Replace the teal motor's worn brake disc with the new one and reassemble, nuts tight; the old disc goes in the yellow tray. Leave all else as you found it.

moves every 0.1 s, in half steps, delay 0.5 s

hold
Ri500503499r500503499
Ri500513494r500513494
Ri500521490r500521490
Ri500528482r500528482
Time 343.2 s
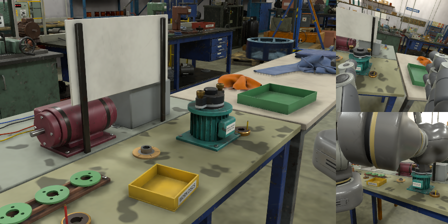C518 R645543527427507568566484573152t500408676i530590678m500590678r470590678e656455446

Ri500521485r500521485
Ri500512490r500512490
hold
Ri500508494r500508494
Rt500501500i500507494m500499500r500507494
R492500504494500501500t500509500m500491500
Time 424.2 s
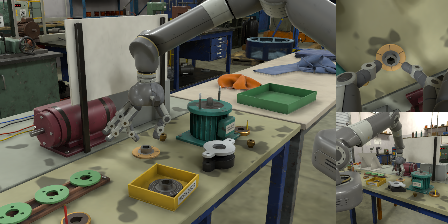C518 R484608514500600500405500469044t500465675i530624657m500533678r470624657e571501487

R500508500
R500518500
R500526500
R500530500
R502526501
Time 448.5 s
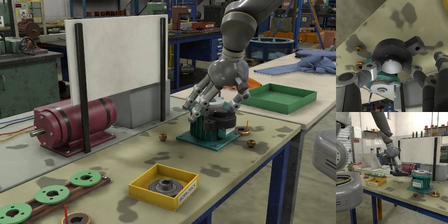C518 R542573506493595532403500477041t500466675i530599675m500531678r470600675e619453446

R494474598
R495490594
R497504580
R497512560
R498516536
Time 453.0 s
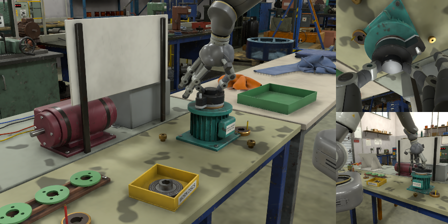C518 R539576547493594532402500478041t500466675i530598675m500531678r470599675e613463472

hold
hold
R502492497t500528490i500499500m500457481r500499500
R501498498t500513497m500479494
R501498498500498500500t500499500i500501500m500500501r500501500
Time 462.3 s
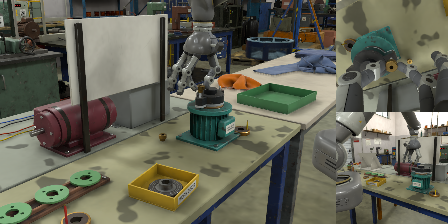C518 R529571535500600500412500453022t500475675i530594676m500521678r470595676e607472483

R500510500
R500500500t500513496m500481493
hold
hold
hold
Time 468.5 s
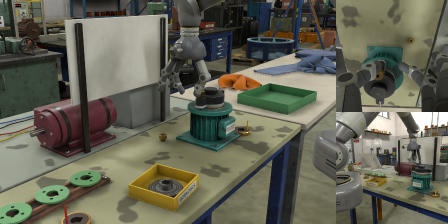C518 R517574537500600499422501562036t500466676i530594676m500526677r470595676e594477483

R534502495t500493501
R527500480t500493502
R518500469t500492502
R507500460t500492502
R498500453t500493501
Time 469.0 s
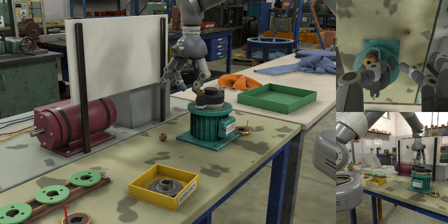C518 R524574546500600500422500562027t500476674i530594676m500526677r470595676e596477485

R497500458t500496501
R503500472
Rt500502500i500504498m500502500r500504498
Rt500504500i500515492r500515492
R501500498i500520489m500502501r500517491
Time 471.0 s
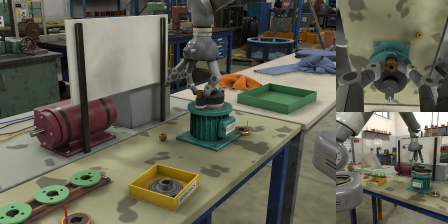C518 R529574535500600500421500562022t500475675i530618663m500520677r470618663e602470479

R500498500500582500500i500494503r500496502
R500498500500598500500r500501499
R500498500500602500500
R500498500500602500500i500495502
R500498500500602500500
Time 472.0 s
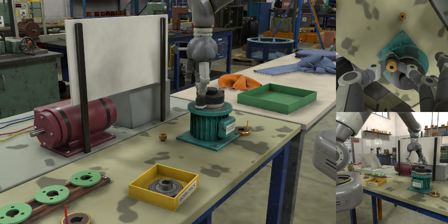C518 R529574535500600500511500599021t500476675i530599674m500520677r470603673e597469473

R500498500500602500500
R500498500500602500500
R499498502500602500500
R499498502500586500500
R499498502500544500500
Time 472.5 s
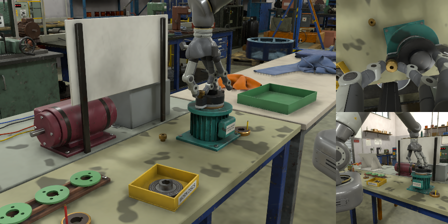C518 R529574535500600500593500536021t500476675i530595676m500520677r470608671e593469469

hold
R500498500502500501500
hold
hold
hold
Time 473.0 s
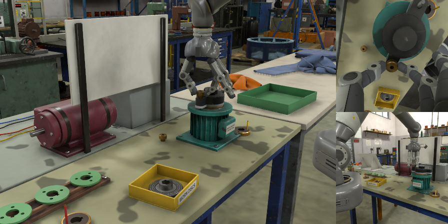C518 R529574535501600500592499460021t500476675i530595676m500521677r470608671e589469466

Rt500525489m500462480
R500498503500498500500t500511496m500483494
Rt500499500m500500501
Rt500498500m500501500
Rt500497500m500502500
R500498500t500496500m500503499
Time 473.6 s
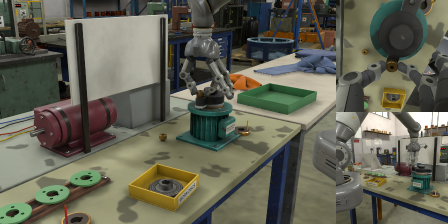C518 R529574535500600500591500459021t500476675i530595676m500521677r470608671e589469465

R501482498t500495500i500512494m500505499r500507495
R498464499499498502500t500496500i500520489
R490452500502486504500i500520488m500503500r500513490
R478446503506470505500i500516489
R458444506514448511500i500511491r500509492
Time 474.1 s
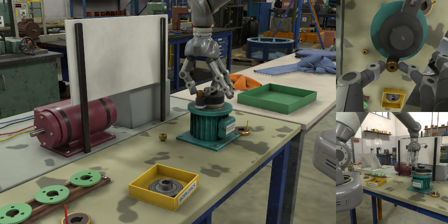C518 R529574535500600500591500460028t500473675i530595676m500525678r470608671e589469465

R443448509525426516500i500508493
R433468509534414515500t500500501i500505495r500505496
R428492509538410513500r500503497
R433526509536408505500i500502499r500503497
R444552511535406494500r500505496
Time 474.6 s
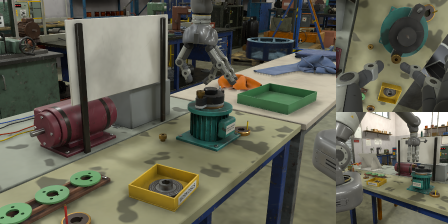C518 R522560537492599507599508490036t500469675i530620661m500529678r470620661e592466463

R457576507531406486500r500503497e485524539
R465588506526408482500r500503497
R475598506515418476500r500505496
R481604506505432474500r500503497
R484602505490460473500r500503497
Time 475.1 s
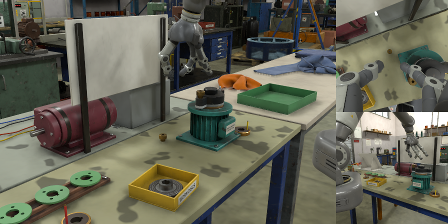C518 R504564540475594524568500573036t500469676i530626656m500529678r470619662e594466463

R488592506480486473500r500505496
R492586504476498475500r500505496
R493582502478502479500r500505496
R498566503488502486500r500505496
R499546502495500494500
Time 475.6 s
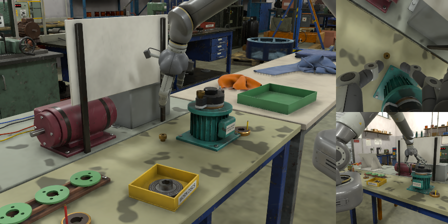C518 R498588541483597515514487598036t500469676i530624658m500529678r470618663e584480479

R500520500
Rr500503498
hold
Rr500502498
R502502501r500501499
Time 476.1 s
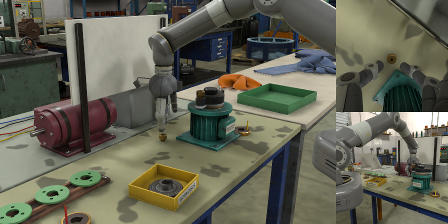C518 R497608542500600500512500599036t500469676i530624658m500529678r470623659e571502488

R502508501
R500516500
R500526500
R501532498
R501528498
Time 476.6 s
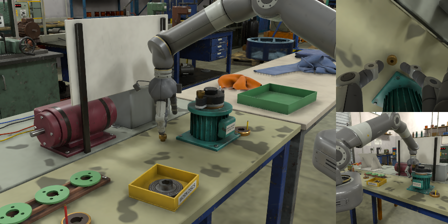C518 R497609542500600500512500599036t500469676i530624658m500529678r470625657e571502488

R500518500
R500508500
hold
hold
Rt500505500m500497501
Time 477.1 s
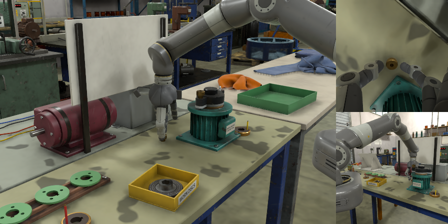C518 R497615542500600500512500599036t500469676i530624658m500529678r470625657e570505489

Rt500506500m500496501
Rm500496500
Rt500501500m500498500
Rt500507498i500499501m500489497r500497502
Rt500502500i500501499m500496500r500499500
Rt500507498i500499500m500491497r500498502
Rt500512496i500496503m500484494r500496504
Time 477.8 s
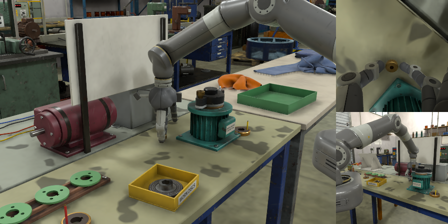C518 R497617542500600500512500599030t500473676i530624658m500526678r470625657e570505489

R500498500t500514495i500492507m500480492r500493505
R502484501t500511496i500492506m500484494r500492506
R503462500502500501500i500494504m500485495r500492506
R506434499508500506500t500510497i500495504m500486495r500492505
R510410500515500514500t500509497i500493505r500492505
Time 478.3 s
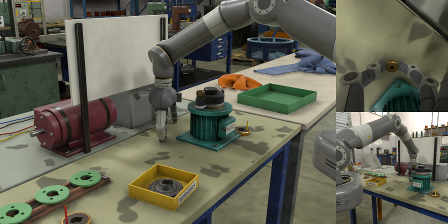C518 R497617542500600500512500599023t500476676i530620661m500522678r470623658e570505489

R517398500521500518500i500492505m500487496r500492505
R525398504524496521500i500496502r500492505e571398456
R534400508525478516500t500508497i500500499m500488496r500493504
R543404513525456506500t500508498i500498501r500492504
R548414516522438494500i500495503m500488496r500492504
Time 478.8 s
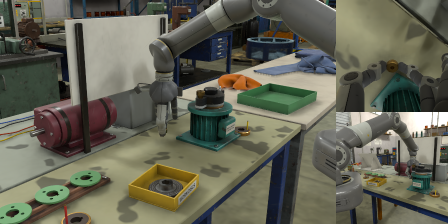C518 R498603542495600506512495599023t500477676i530610669m500522678r470610668e575494485

R550426520518426486500i500493504m500489496
R555440524514424481500t500507498i500496502r500495503
R558452523514424478500i500498501m500490497
R558460523512424477500t500506498i500498501m500491497
R555470524505428476500m500492497e540500523
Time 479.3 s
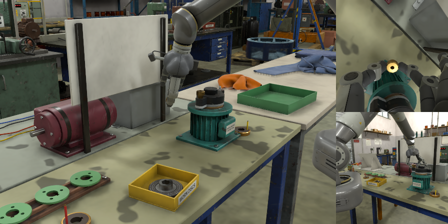C518 R508576545479595524483472595023t500477676i530604672m500523678r470599674e595471474

R554478525501432476500t500505498r500501500e533510532
R555486527496434475500r500502499
R556490525491434476500t500506498m500490497r500501499e520524543
R558496526490436477500t500508497m500488496e521530551
R566506532488436479500t500509497m500486495
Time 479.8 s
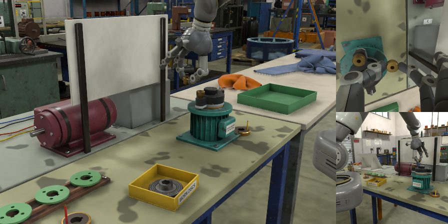C518 R522564550481596522425471559023t500477676i530599675m500523678r470594677e608467476

R573520533487434480500
R561530526489444484500t500509497m500485495r500499500
R535534516493468492500t500510497
R511526506498486496500i500499500
R503512500501496498500m500485495
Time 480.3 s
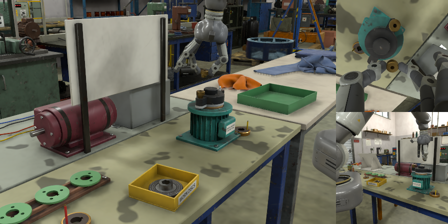C518 R540562557494600506400494496023t500477676i530598675m500523678r470595676e615473487

hold
Rt500509497i500498501m500486495
hold
R500502500
R502504501
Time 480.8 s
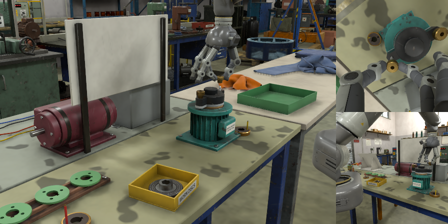C518 R549568561500600500405500468023t500477676i530597676m500523678r470594676e617477493

R503506500
R501510498
R500510500
R500510500
R500510500
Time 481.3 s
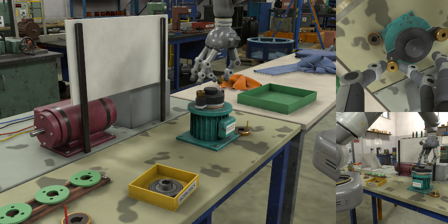C518 R549569561500600500405500468023t500477676i530595677m500523678r470594676e617477493

R500510500
R500510500
R500510500
R500510500
R500512500
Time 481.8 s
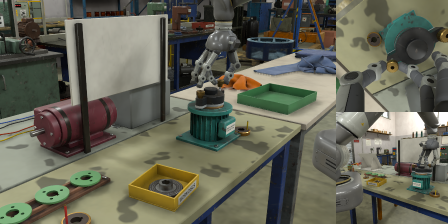C518 R550572561500600500405500468023t500477676i530595677m500523678r470594676e617477493

R499500502
Rt500510497m500485496
R500502500
hold
hold
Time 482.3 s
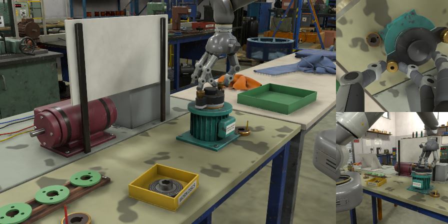C518 R550573561500600500405500468022t500477675i530595677m500523677r470594676e617478494

hold
R500502500500506500500
R497502500500536500500t500508497m500487496
R497502500500568500500m500488496
R497502500500584500500t500507498
R497502500500586500500m500489497
R497502500500586500500t500509497m500489496
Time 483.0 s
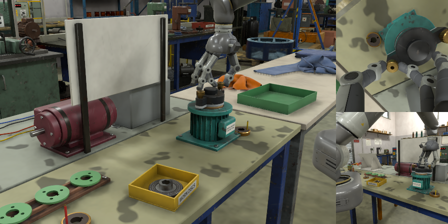C518 R550573561500600500405500470022t500477676i530595677m500523678r470594676e617478494

R497502500500580500500m500488496
R497502500500550500500
R497502500500518500500
hold
hold
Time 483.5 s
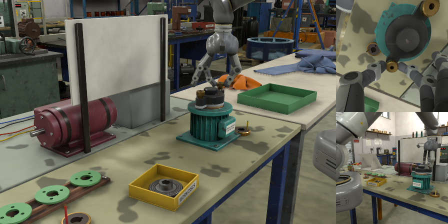C518 R549573561500600500406500535023t500476676i530595677m500522677r470594676e613476491

R492500504t500507498m500491498
R484498508t500502499m500497499
R470498503t500500499m500501500
R458500496t500501499m500505500
R454502501t500502499m500507501
